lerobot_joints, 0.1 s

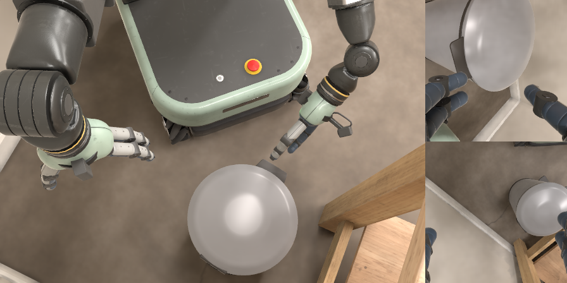R joints 23 102 52 0 -102 -113, 474 -350 730, 0 0 -100, 0 100 0, 126, tips 0 -75 146, 12 74 147, -12 74 147. L joints -3 55 23 62 -48 77, 490 -16 457, 31 -67 -67, 28 -61 74, 61, tips 0 39 146, 12 -39 146, -12 -39 146. Torso joints 363. Camera 678 -245 1359, -27 10 -96, 35 94 0
{"right_j1.pos": 23.0, "right_j2.pos": 102.5, "right_j3.pos": 52.1, "right_j4.pos": 0.0, "right_j5.pos": -102.5, "right_j6.pos": -113.0, "right_grip.pos": 100, "right_thumb_x.pos": 0.0, "right_thumb_y.pos": -74.9, "right_thumb_z.pos": 145.6, "right_index_x.pos": 11.5, "right_index_y.pos": 73.6, "right_index_z.pos": 146.7, "right_middle_x.pos": -11.5, "right_middle_y.pos": 73.6, "right_middle_z.pos": 146.7, "left_j1.pos": -3.4, "left_j2.pos": 55.4, "left_j3.pos": 23.4, "left_j4.pos": 61.6, "left_j5.pos": -48.0, "left_j6.pos": 77.4, "left_grip.pos": 48, "left_thumb_x.pos": 0.0, "left_thumb_y.pos": 39.5, "left_thumb_z.pos": 145.6, "left_index_x.pos": 11.5, "left_index_y.pos": -38.6, "left_index_z.pos": 146.5, "left_middle_x.pos": -11.5, "left_middle_y.pos": -38.6, "left_middle_z.pos": 146.5, "t1.pos": 362.6}

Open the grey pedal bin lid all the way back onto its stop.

{"right_j1.pos": 23.0, "right_j2.pos": 102.7, "right_j3.pos": 52.5, "right_j4.pos": 0.0, "right_j5.pos": -102.7, "right_j6.pos": -113.0, "right_grip.pos": 100, "right_thumb_x.pos": 0.0, "right_thumb_y.pos": -74.9, "right_thumb_z.pos": 145.6, "right_index_x.pos": 11.5, "right_index_y.pos": 73.6, "right_index_z.pos": 146.8, "right_middle_x.pos": -11.5, "right_middle_y.pos": 73.6, "right_middle_z.pos": 146.8, "left_j1.pos": -3.4, "left_j2.pos": 55.6, "left_j3.pos": 22.4, "left_j4.pos": 61.4, "left_j5.pos": -48.1, "left_j6.pos": 77.7, "left_grip.pos": 49, "left_thumb_x.pos": 0.0, "left_thumb_y.pos": 39.8, "left_thumb_z.pos": 145.6, "left_index_x.pos": 11.5, "left_index_y.pos": -38.9, "left_index_z.pos": 146.5, "left_middle_x.pos": -11.5, "left_middle_y.pos": -38.9, "left_middle_z.pos": 146.5, "t1.pos": 334.7}
